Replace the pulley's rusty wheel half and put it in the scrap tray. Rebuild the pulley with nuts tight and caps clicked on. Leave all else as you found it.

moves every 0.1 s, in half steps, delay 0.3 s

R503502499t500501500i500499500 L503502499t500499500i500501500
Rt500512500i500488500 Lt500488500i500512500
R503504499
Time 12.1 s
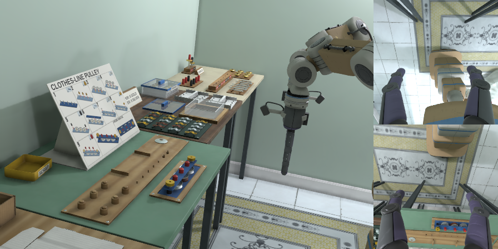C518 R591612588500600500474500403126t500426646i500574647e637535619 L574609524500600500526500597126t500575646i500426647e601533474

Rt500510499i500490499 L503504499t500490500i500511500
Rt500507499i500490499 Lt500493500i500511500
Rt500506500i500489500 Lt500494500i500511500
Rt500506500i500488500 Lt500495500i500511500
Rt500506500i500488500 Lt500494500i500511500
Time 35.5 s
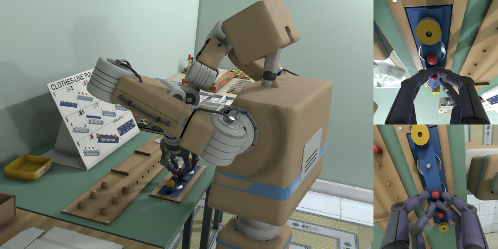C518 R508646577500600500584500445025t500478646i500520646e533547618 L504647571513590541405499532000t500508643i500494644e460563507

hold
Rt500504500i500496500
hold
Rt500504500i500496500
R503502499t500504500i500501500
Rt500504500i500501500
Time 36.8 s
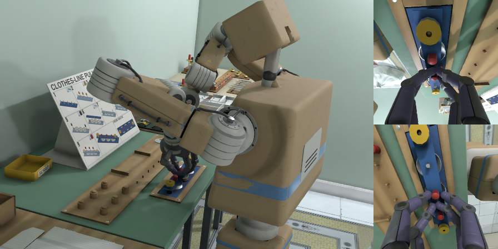C518 R508647577500600500584500446018t500483646i500518647e532548618 L504647571513590541405499532000t500508643i500494644e460563507

hold
R502498501t500528484i500459475
R502496501t500529484
R502494501i500458474
R502490501
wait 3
Rt500528483i500461474
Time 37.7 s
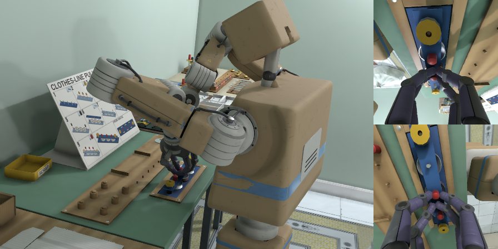C518 R508646577500600500584500446009t500487645i500513645e532548618 L504647571513590541405499532000t500508643i500494644e460563507

R503492499i500461473
Rt500529483
hold
hold
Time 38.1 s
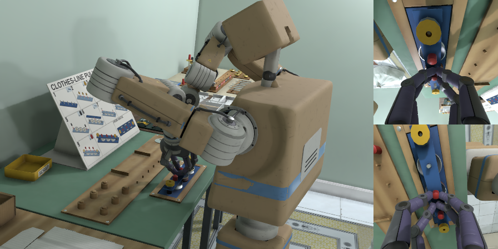C518 R508646577500600500584500446009t500487645i500513645e532548618 L504647571513590541405499532000t500508643i500494644e460563507

hold
Rt500523488i500466480 L504504495t500501501i500500501
R502500501t500517492i500474486 L504486495t500506502i500494501
R502490501t500512495i500481491 L503464497496502500500t500512502i500488502
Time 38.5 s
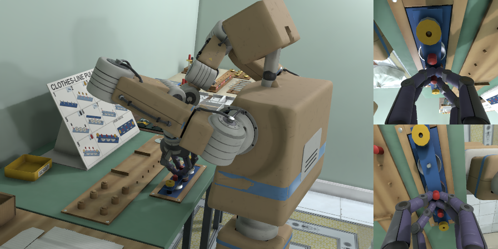C518 R508645577500600500584500445008t500488644i500513645e533547618 L504647571513590541405499532000t500508643i500494644e460563507

R498482504t500509497i500486494 L502450494492504503500t500512502i500486502
R484482522t500507497i500489495 L501464492484510506500t500508501i500490501e526448505
R465486546t500506498i500491497 L498486488474516511500
R449494568t500506498i500493498 L497498488470520513500
